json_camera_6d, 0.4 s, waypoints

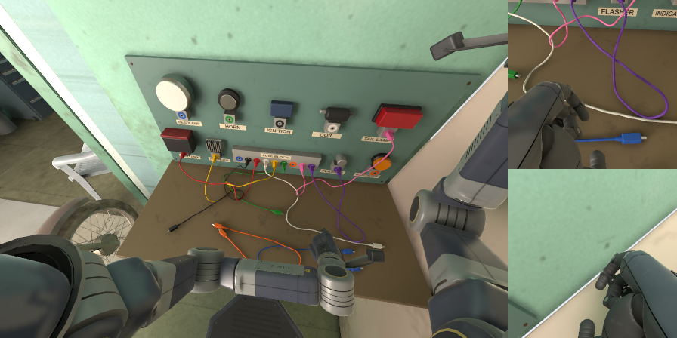R 455 -225 308, 66 0 75, 22 -96 -19, 25, tips 17 20 106, 16 75 107, 6 44 74, -10 40 66, -21 39 59. L 260 258 579, 55 50 67, 25 66 -71, 25, tips 17 -19 106, 16 -75 108, 6 -43 74, -10 -40 66, -22 -39 60. Base. Camera 655, 0 -65 -76
{"right": {"position": [0.455, -0.225, 0.308], "rotation": [-0.722, -0.292, 0.628, 0.218, -0.956, -0.194], "gripper": 0.025, "thumb": [0.017, 0.020, 0.106], "index": [0.016, 0.075, 0.107], "middle": [0.006, 0.044, 0.074], "ring": [-0.010, 0.040, 0.066], "little": [-0.021, 0.039, 0.059]}, "left": {"position": [0.260, 0.258, 0.579], "rotation": [0.795, -0.559, -0.236, 0.254, 0.660, -0.707], "gripper": 0.025, "thumb": [0.017, -0.019, 0.106], "index": [0.016, -0.075, 0.108], "middle": [0.006, -0.043, 0.074], "ring": [-0.010, -0.040, 0.066], "little": [-0.022, -0.039, 0.060]}, "base": [0.000, 0.000, 0.000]}

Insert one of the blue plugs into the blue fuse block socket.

{"right": {"position": [0.456, -0.225, 0.308], "rotation": [-0.721, -0.291, 0.629, 0.217, -0.957, -0.194], "gripper": 0.025, "thumb": [0.017, 0.019, 0.106], "index": [0.016, 0.075, 0.107], "middle": [0.006, 0.044, 0.075], "ring": [-0.010, 0.040, 0.065], "little": [-0.021, 0.039, 0.059]}, "left": {"position": [0.291, 0.301, 0.562], "rotation": [0.854, -0.344, -0.391, 0.022, 0.775, -0.632], "gripper": 0.025, "thumb": [0.017, -0.019, 0.107], "index": [0.017, -0.075, 0.108], "middle": [0.006, -0.043, 0.074], "ring": [-0.010, -0.040, 0.066], "little": [-0.022, -0.039, 0.060]}, "base": [0.000, 0.000, 0.000]}
